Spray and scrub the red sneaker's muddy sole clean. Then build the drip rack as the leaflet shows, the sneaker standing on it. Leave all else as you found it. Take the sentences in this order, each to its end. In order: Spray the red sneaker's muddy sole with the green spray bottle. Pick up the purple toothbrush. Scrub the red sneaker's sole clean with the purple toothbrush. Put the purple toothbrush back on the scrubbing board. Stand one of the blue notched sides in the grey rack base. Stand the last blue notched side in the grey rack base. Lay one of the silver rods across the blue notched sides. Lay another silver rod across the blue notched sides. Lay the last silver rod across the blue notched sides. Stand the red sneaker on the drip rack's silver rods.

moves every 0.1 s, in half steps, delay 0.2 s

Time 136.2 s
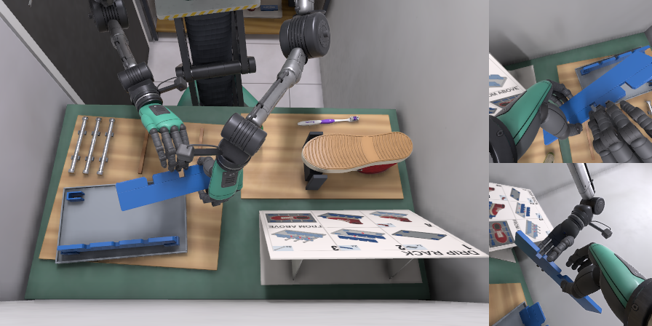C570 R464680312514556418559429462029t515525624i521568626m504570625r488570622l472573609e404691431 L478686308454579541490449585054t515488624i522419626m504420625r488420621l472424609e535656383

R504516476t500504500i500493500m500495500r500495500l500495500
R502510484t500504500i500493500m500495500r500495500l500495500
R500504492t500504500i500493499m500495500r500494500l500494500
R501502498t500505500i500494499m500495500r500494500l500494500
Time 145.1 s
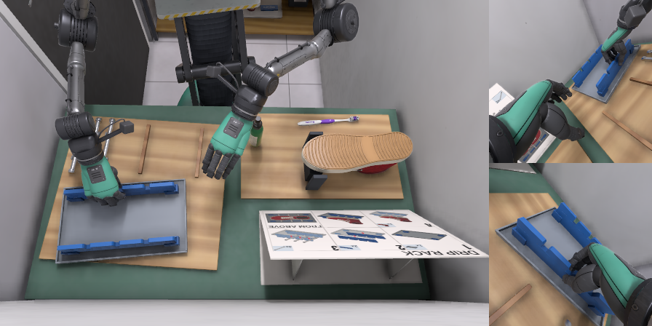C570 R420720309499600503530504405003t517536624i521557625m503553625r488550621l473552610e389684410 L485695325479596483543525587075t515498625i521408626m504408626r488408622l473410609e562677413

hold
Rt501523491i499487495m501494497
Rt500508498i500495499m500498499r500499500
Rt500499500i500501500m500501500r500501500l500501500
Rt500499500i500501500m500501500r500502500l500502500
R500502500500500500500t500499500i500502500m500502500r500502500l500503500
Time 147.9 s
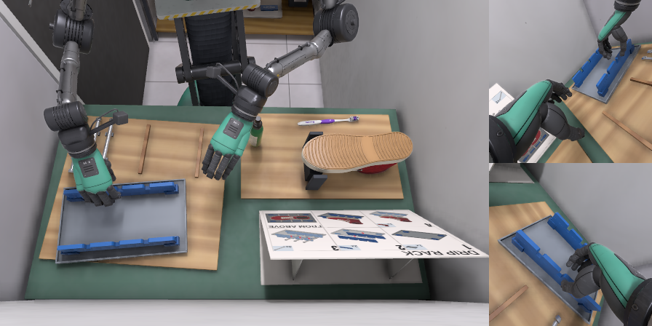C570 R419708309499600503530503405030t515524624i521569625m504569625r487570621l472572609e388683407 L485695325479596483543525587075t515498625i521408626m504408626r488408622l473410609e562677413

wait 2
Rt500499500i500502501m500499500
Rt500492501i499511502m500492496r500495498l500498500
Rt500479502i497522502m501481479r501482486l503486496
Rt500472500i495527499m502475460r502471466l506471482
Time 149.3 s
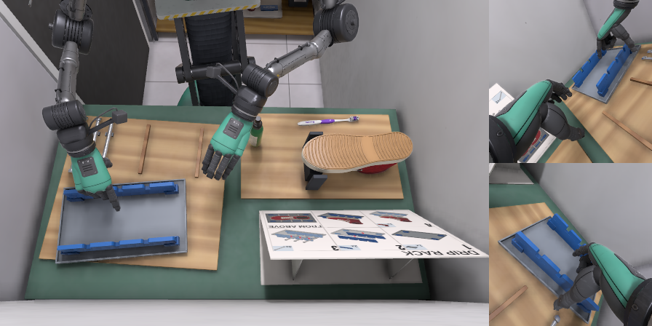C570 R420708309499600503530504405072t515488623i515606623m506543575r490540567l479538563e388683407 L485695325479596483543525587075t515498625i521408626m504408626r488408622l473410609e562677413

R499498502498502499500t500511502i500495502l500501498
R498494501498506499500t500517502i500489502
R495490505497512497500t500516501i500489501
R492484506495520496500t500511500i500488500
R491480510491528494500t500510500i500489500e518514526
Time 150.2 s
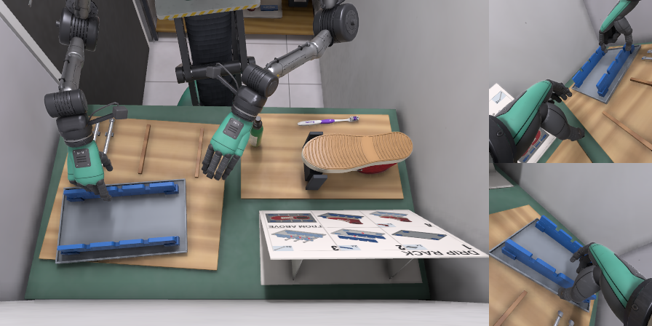C570 R417703311504600495506495400035t515514625i515583625m506543575r490540566l479539560e392686414 L485695325479596483543525587075t515498625i521408626m504408626r488408622l473410609e562677413

R488474513491536495500t500508500i500488500
R486474513491536495500t500505499i500493499m500500499r500500499l500500499
R486474513489536493500t500500499i500498500r500501500
R488474513489536493500t500502499i500497499
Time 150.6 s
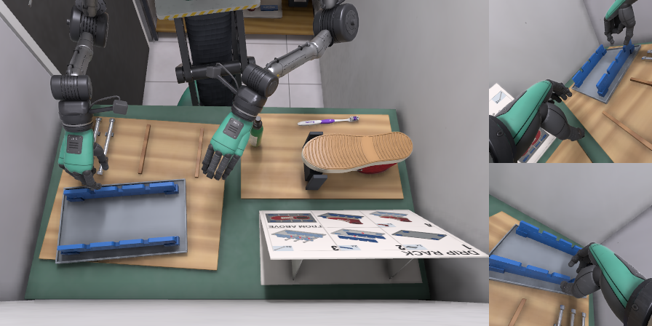C570 R414697314506599487480488403016t515525625i515569626m506543575r490540566l479539560e397689418 L485695325479596483543525587075t515498625i521408626m504408626r488408622l473410609e562677413

R488474513489536493500t501512497i502487497m500500498r500500498l500500499
R489474511489536493500t500500501i500499500m500500501r500499500l500500501
R489474511489536493500t500501500i500498500m500500501l500500501e524506502
R489472511489536493500t501508498i501492498m500500499r500500499l500500499e501500498
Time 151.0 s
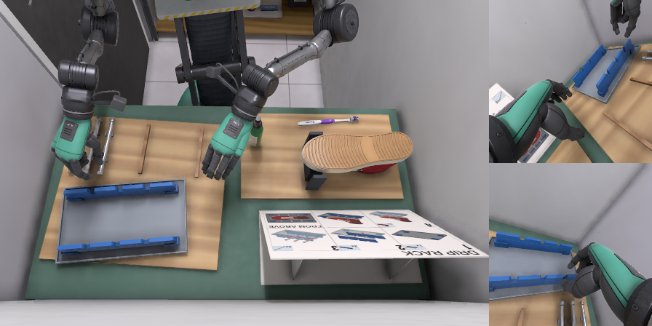C570 R412691316507597477454483413006t516531623i516561624m506543573r490540565l479539559e403691421 L485695325479596483543525587075t515498625i521408626m504408626r488408622l473410609e562677413

R488474513491536494500t500498501i499502501m500500501r500501501l501500500e499500496
R486476513491538494500m500500501e512502495
R488482515489536493500l500500501e504500495
R482494522491536494500e492500506
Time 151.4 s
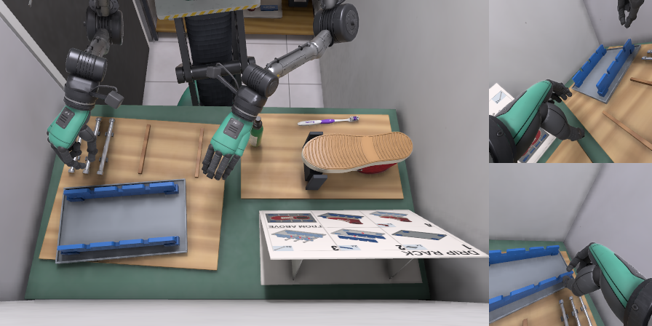C570 R409686318504595469432480429004t516533623i516560624m506543574r490540565l479539559e405691420 L485695325479596483543525587075t515498625i521408626m504408626r488408622l473410609e562677413

R473514530494536492500t500499500e500502525
R465536538494536490500i500501500e494498544 L500498500
R456558546495536486500e483494562
R450570553495536486500e489494572
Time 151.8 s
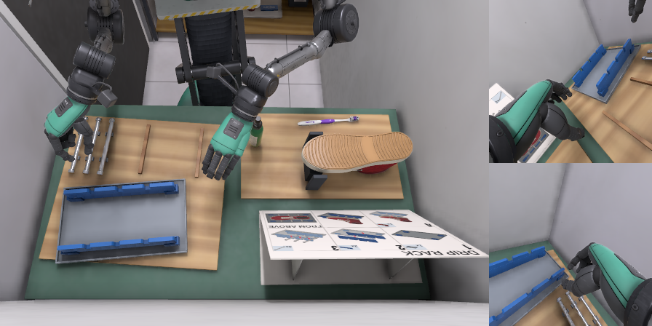C570 R403688324500592461413481454011t515528625i515565626m506543575r490541566l478539560e404691425 L485695325479596483543525587075t515498625i521408626m504408626r488408622l473410609e562677413

R450576555497536487500e483488570
R450578555497536487500e486484567
R450578555498536485500e479480561
R452576553498534485500e490482553
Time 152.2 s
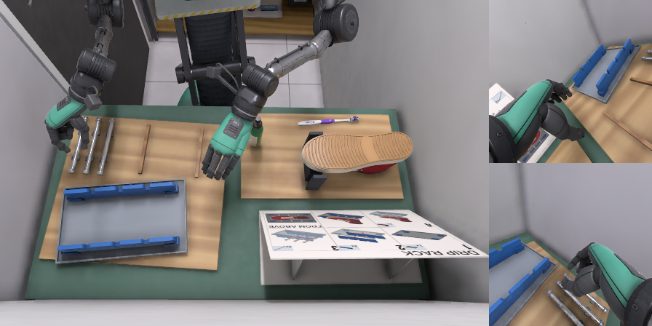C570 R394701334499591459404488476012t515528625i515566625m506543575r490541566l478539560e401689440 L485695325479596483543525587075t515498625i521408626m504408626r488408622l473410609e562677413

R458566549499530489500e485482541
R467552537498524491500e484484529
R477534525500516494500
R486518513499510496500
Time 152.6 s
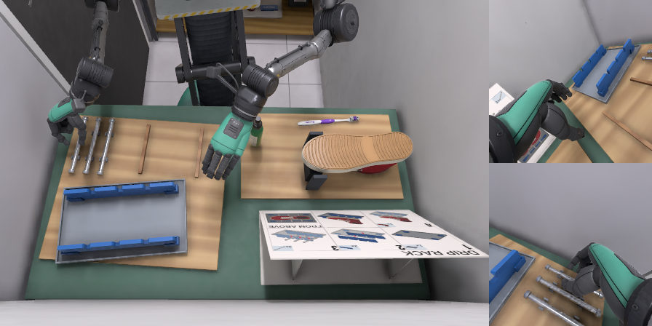C570 R385716345498591458400497499012t515528625i515566625m506543575r490541566l478539560e397685450 L485695325479596483543525587075t515498625i521408626m504408626r488408622l473410609e562677413

hold
R499502502
hold
hold
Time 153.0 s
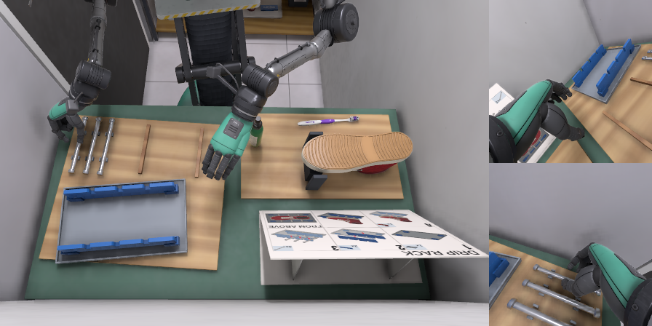C570 R382719347498590457400500505012t515528625i515566625m506543575r490541566l478539560e398685451 L485695325479596483543525587075t515498625i521408626m504408626r488408622l473410609e562677413

R502504501
R503508503
R503516505
R503522505502498501500
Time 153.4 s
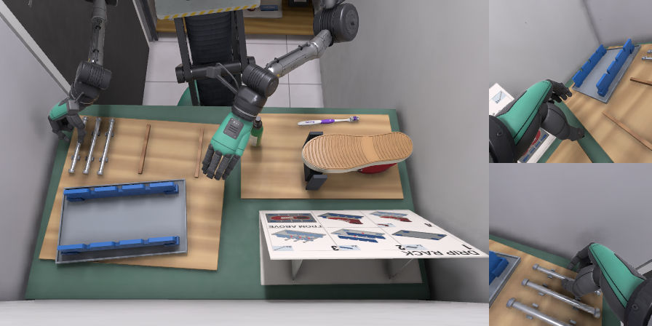C570 R382720347498590457400500505012t515528625i515566625m506543575r490541566l478539560e398685451 L485695325479596483543525587075t515498625i521408626m504408626r488408622l473410609e562677413

R503524503
R503522503
R501516502
R500510500
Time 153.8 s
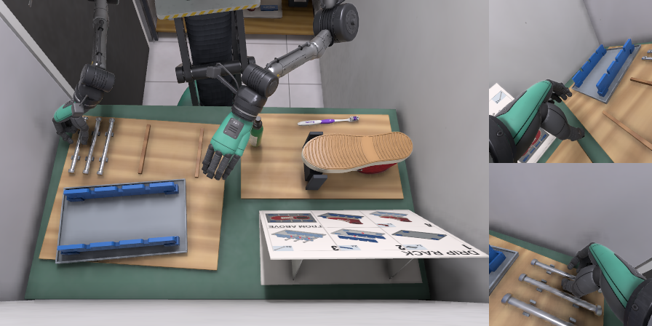C570 R383726348498591458400500504012t515528625i515566625m506543575r490541566l478539560e399685452 L485695325479596483543525587075t515498625i521408626m504408626r488408622l473410609e562677413

hold
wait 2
Rt500505500i500495500
hold
Rt500506500i500495500
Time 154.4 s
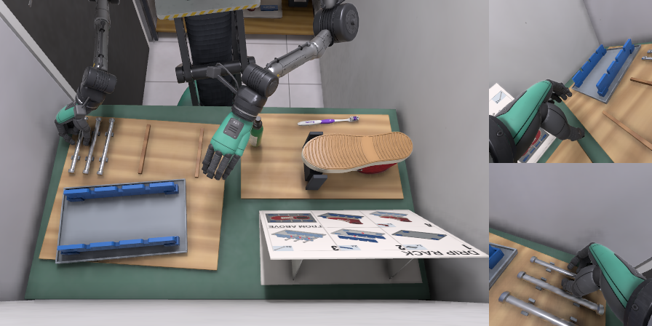C570 R383727348498591458400500504012t515528624i515566625m506543575r490541566l478539560e399685452 L485695325479596483543525587075t515498625i521408626m504408626r488408622l473410609e562677413

Rt500506500i501494500
Ri501495500
Rt499506500i500494500
Rt499506499i499500499
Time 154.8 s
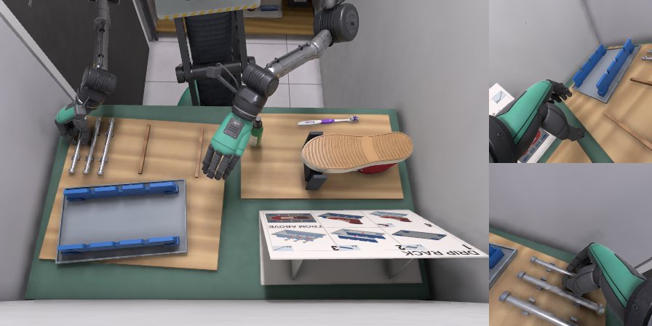C570 R383727348498591458400500504003t516533625i516560626m506543575r490541566l478539560e399685452 L485695325479596483543525587075t515498625i521408626m504408626r488408622l473410609e562677413

Rt500504498i501495498m500500499
Rt500508497i501491497m500500498r500500498l501500498
Rt500512496i502486496m500500497r500500497
Rm500500497l501500497
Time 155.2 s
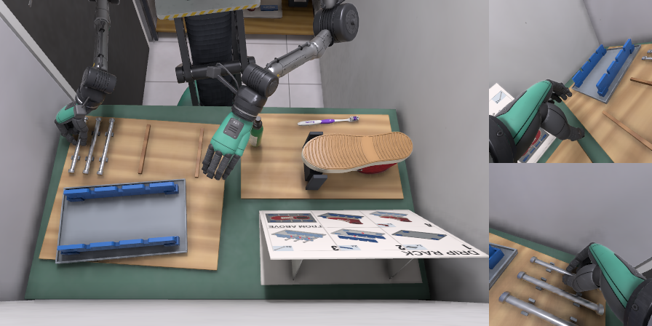C570 R383727348498591458400500504001t516535625i516559626m506543574r490541566l478539560e399685452 L485695325479596483543525587075t515498625i521408626m504408626r488408622l473410609e562677413

Rt500508497i501491497m500500497r500500497l501500497
Rt500505498i501494498m500500497r500500497
Rm500500497l500500498
Rm500500497r499500497l500501498
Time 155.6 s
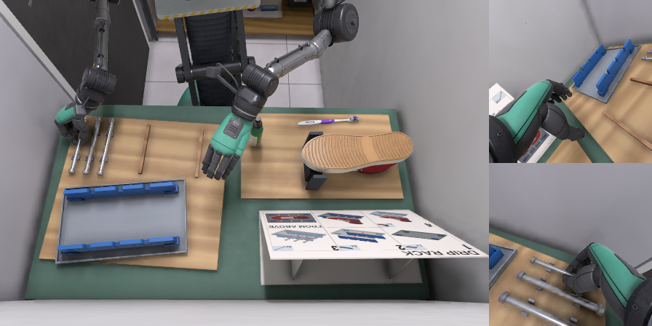C570 R383727348498591458400499504001t516535624i516558626m506544569r491540561l479539555e399685452 L485695325479596483543525587075t515498625i521408626m504408626r488408622l473410609e562677413

R500494500m500500497r499501498
R500486500e492498500
R500472500e492498500
R502456501e492498498
R502442499e496502493
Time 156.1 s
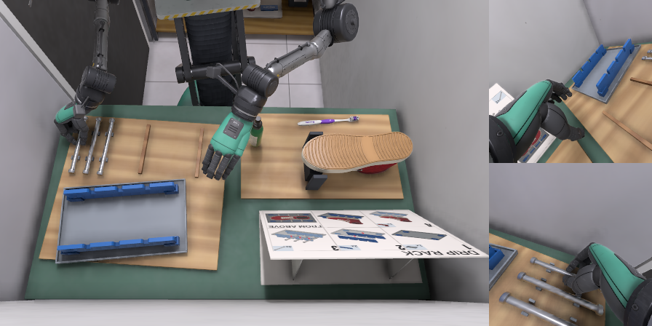C570 R383725348498591458400499504001t515535624i516558626m506544567r490541560l479540554e398684452 L485695325479596483543525587075t515498625i521408626m504408626r488408622l473410609e562677413

R508432494t501507498i501493498e496506482
R519434482t501509498i501492497r500501499l500501499e497512466
R532440465498498499500t501510498i502491497m500501498r500501498
R549452449499496498500t501511497i502489496l500501498
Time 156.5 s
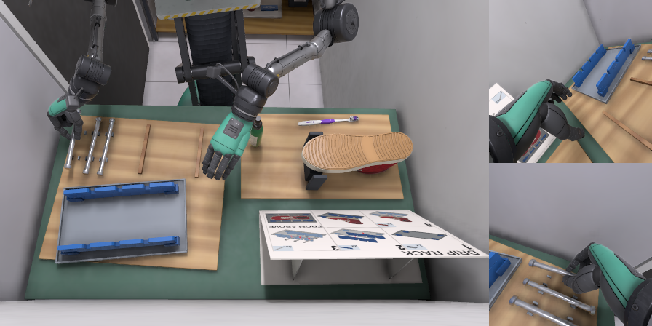C570 R384713347498591458400500504001t515535624i516557626m506544567r490541560l479540554e397685448 L485695325479596483543525587075t515498625i521408626m504408626r488408622l473410609e562677413

R563466436501494496500t501512496m500500497r500501498
R573478429501494496500i502488496m500500498r500501498
R578488428499494498500t502512496l500500499e528516410
R580494428499494498500e531510415
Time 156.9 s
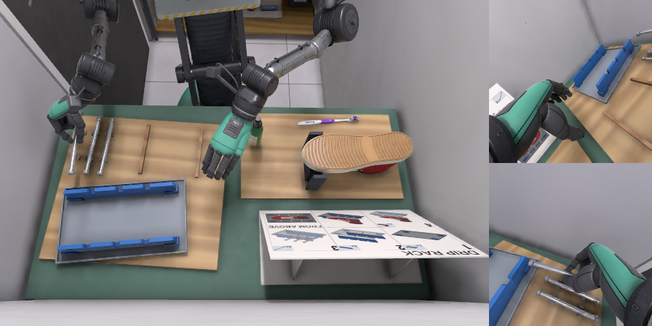C570 R395704336501591458400501501000t515536624i516557626m506544564r490542557l478541552e402690431 L485695325479596483543525587075t515498625i521408626m504408626r488408622l473410609e562677413

R580500426499494498500e538504419
R582502427499494496500
R582504427499494496500
R582504427501494498500
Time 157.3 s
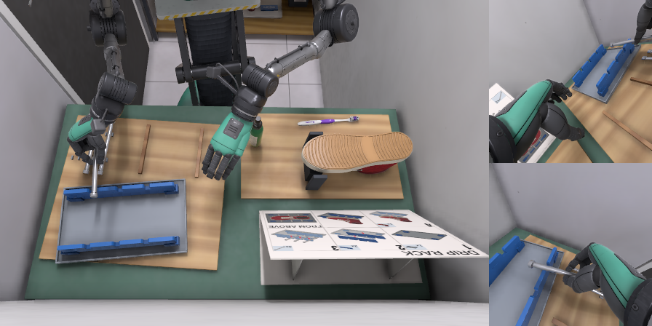C570 R412703321504590458400503497000t515536624i517557626m506545563r490543556l478541551e410692414 L485695325479596483543525587075t515498625i521408626m504408626r488408622l473410609e562677413

R582504427501494498500
R577504432499494498500
R568502440499494498500e537480446
R552500454499496498500
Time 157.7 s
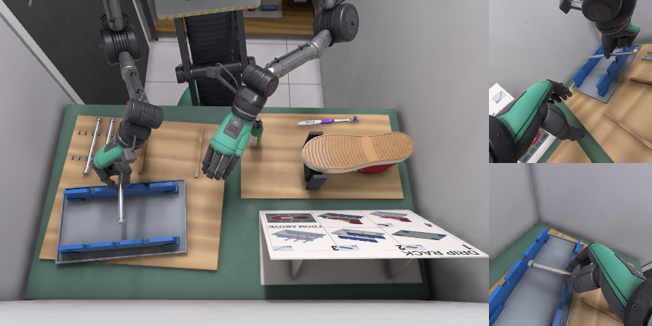C570 R429704305507591458400504493000t515536624i517557626m506545563r490543556l478541551e421689399 L485695325479596483543525587075t515498625i521408626m504408626r488408622l473410609e562677413

R534500468
R519500482499498498500
hold
hold
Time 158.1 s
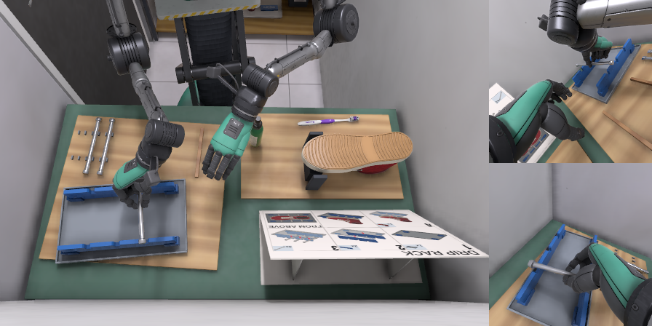C570 R439705296509590458401505491000t515536624i517557626m506545563r490543556l478541551e426685392 L485695325479596483543525587075t515498625i521408626m504408626r488408622l473410609e562677413

hold
hold
R500500500
Rt503512496r500501499
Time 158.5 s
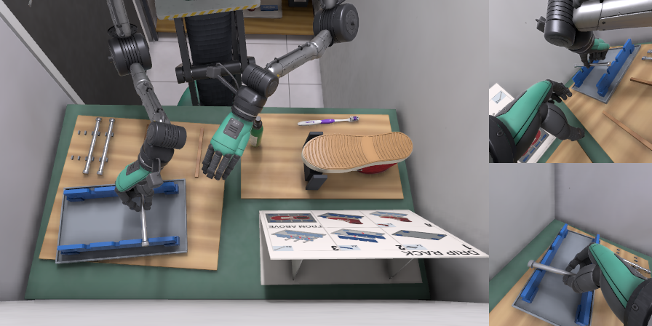C570 R440705296509590458401506490000t515536624i517557626m506545563r490543556l478541551e426685393 L485695325479596483543525587075t515498625i521408626m504408626r488408622l473410609e562677413

R500504500500504500500
R499510502500508500500
R499520502500512500500
R501526502498512499500
R502528501498510499500
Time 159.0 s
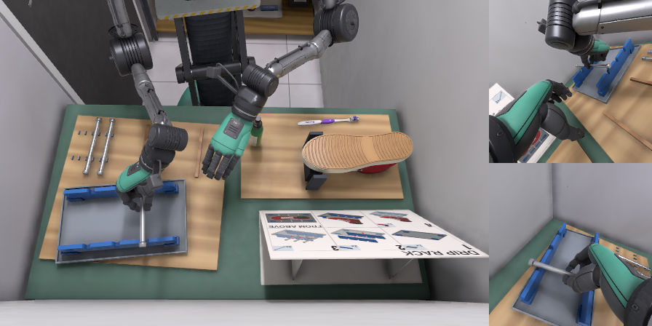C570 R440707296507590457400506495000t516536624i517558626m506545563r490543556l478541551e428685392 L485695325479596483543525587075t515498625i521408626m504408626r488408622l473410609e562677413

R500528500
R500526500
R499526502
R499520502
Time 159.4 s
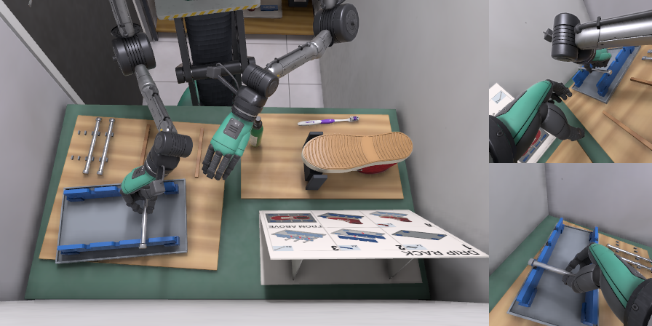C570 R440714296505590456400506500000t516536624i517558626m506545563r490543556l478541551e429686393 L485695325479596483543525587075t515498625i521408626m504408626r488408622l473410609e562677413

R500512500
R500506500
hold
hold
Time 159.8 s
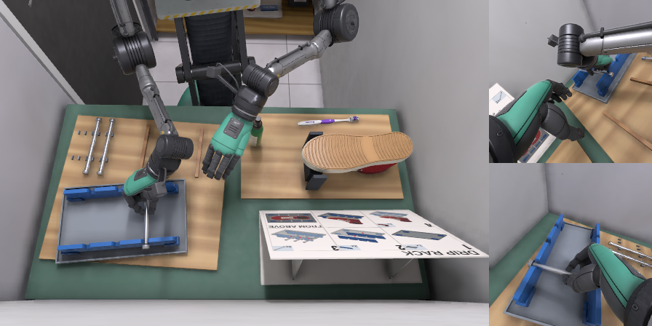C570 R440716296505590456400506500000t516536624i517557626m506545563r490543556l478541551e429686394 L485695325479596483543525587075t515498625i521408626m504408626r488408622l473410609e562677413

Rt502509498i501491497
Rt501503499i500497499
Rt500499500i500501500
Rt500499500
Rt500498500i500502500
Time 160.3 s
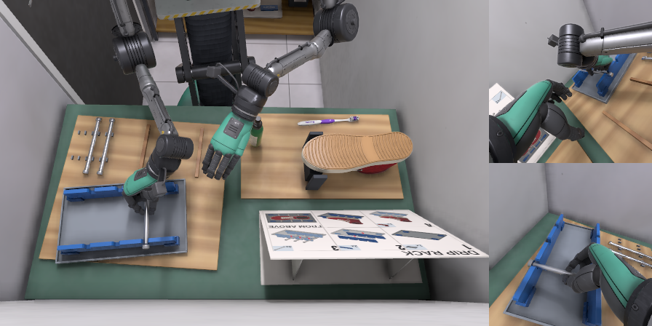C570 R440716296505590456400506500001t516535624i517558626m506545563r490543556l478541551e429686394 L485695325479596483543525587075t515498625i521408626m504408626r488408622l473410609e562677413

Rt500498500i500503500
Rt500494500i499506500m500500502r500499501l500499501
Rt500494500i499507500m500499505r500499502l501497503
Rt499496500m500499504r500498506l501498507
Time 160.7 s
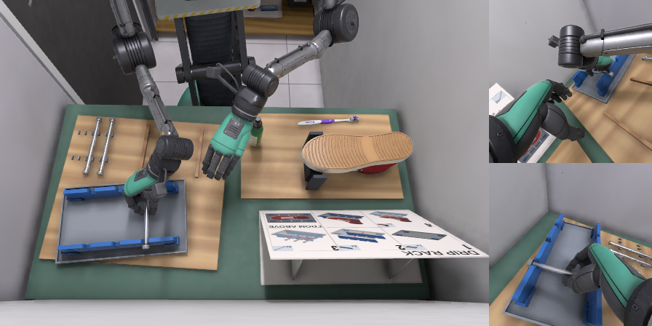C570 R440716296505590456400506500006t516532625i517561626m506545564r490543556l478541551e429686394 L485695325479596483543525587075t515498625i521408626m504408626r488408622l473410609e562677413

Rt499498500i499502500m500499507r500499504
Rr500498506l501500506
Rm500500505r500499505l500500506
Rr500498503l500500506
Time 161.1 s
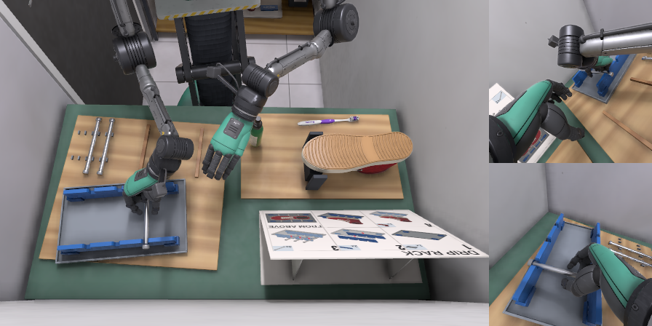C570 R440716296505590457400506500012t515528625i516566626m507543571r490541562l479539557e429686394 L485695325479596483543525587075t515498625i521408626m504408626r488408622l473410609e562677413

Rm500500502r500500502l500501505
hold
hold
R498502499l500501501
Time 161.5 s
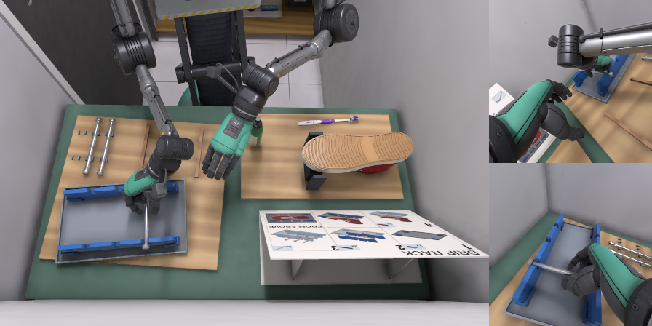C570 R440716296505590457400506500012t515527625i515566626m507543574r490540566l479539563e429686394 L485695325479596483543525587075t515498625i521408626m504408626r488408622l473410609e562677413

R498494499l499501500
R496482501
R490464506499496498500l500501499
R478450511497492495500l500500499
R460438518494486490500l500500498e454512518
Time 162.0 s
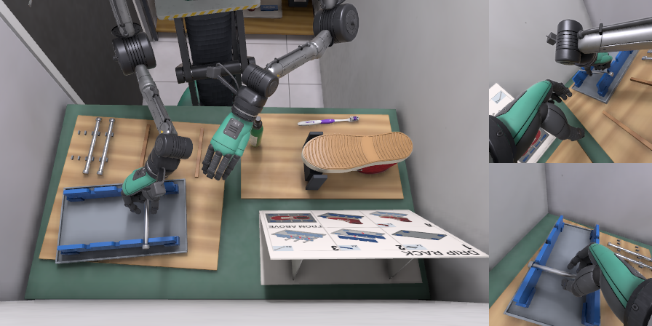C570 R439712296506590457400506499012t515527625i515566626m507543574r490540566l478540563e428686394 L485695325479596483543525587075t515498625i521408626m504408626r488408622l473410609e562677413

R441434526493482488500e416510521
R427434534494476484500e395506529
R417436538493472481500l501500499e404504542
R415436539491470481500l501499499e421502553
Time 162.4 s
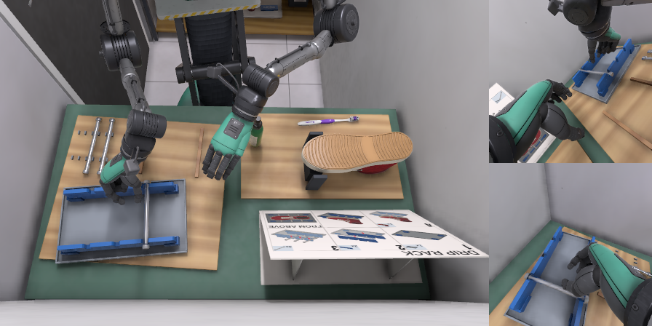C570 R426697302522586455403516483012t515527625i515566626m507543574r490540566l478540561e413688399 L485695325479596483543525587075t515498625i521408626m504408626r488408622l473410609e562677413

R415438539491470481500e430498551
R417440540492472483500e431492548
R423452541493478486500e444492547
R434478546496488493500
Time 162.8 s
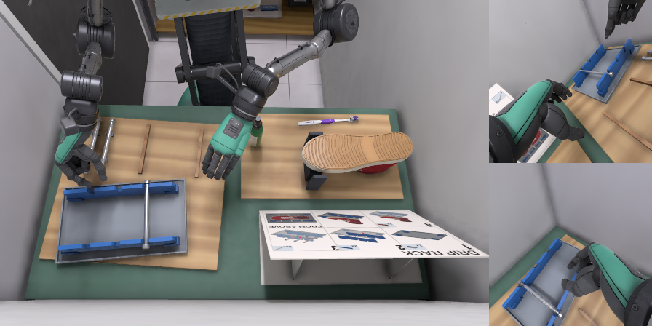C570 R411686309541580456410526465012t515527625i515566626m507543574r490540566l479539560e397688409 L485695325479596483543525587075t515498625i521408626m504408626r488408622l473410609e562677413

R447508552500498500500
R463540558504512509500
R479564563508524517500
R484578566509530521500
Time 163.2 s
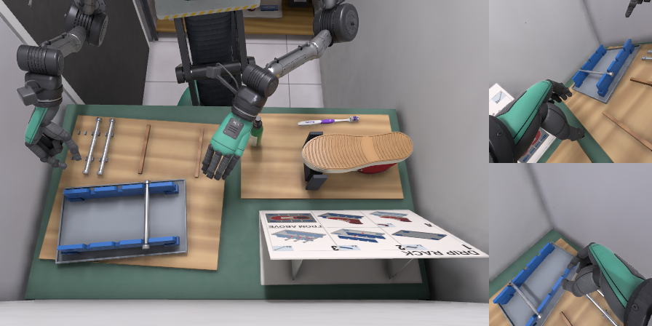C570 R399688322540580455410525465012t515527625i515566626m507543574r490540566l479539560e393688423 L485695325479596483543525587075t515498625i521408626m504408626r488408622l473410609e562677413

R486582567509530521500
R486586567509530521500e515494575
R487584565509532521500e514492562
R486576558509528521500
